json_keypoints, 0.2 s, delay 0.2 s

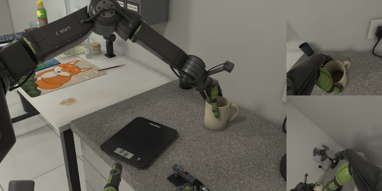R 454 -97 272, 32 95 -5, 95 -32 -3, 96, tips 15 -12 123, 21 106 124, 4 106 125, -13 107 122, -28 104 102. L 642 472 75, 36 -7 -93, -21 -98 0, 77, tips 15 -1 125, 21 -92 126, 4 -94 125, -12 -90 122, -27 -90 109. Camera 479 -453 623, -9 87 -49, 100 10 0
{"right": {"points": [415.1, -210.8, 278.4, 398.6, -78.7, 273.4, 508.4, -115.9, 270.4], "thumb": [14.9, -12.0, 123.1], "index": [21.1, 105.6, 124.2], "middle": [3.9, 106.3, 125.3], "ring": [-12.6, 106.7, 121.6], "little": [-28.2, 104.3, 102.2]}, "left": {"points": [599.1, 480.7, 186.4, 631.9, 424.6, 74.6, 652.1, 519.0, 74.8], "thumb": [15.2, -1.2, 124.5], "index": [21.0, -91.9, 125.6], "middle": [4.0, -93.7, 125.4], "ring": [-12.5, -90.0, 121.6], "little": [-26.9, -89.9, 108.9]}}

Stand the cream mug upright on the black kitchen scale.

{"right": {"points": [415.2, -210.8, 278.3, 398.7, -78.6, 273.4, 508.5, -115.9, 270.5]}, "left": {"points": [599.2, 481.2, 193.2, 634.1, 434.8, 81.4, 650.1, 509.7, 81.5], "thumb": [16.2, -26.2, 123.5], "index": [20.2, -78.5, 125.8], "middle": [4.0, -85.5, 125.4], "ring": [-12.5, -86.7, 121.6], "little": [-27.5, -89.0, 108.9]}}
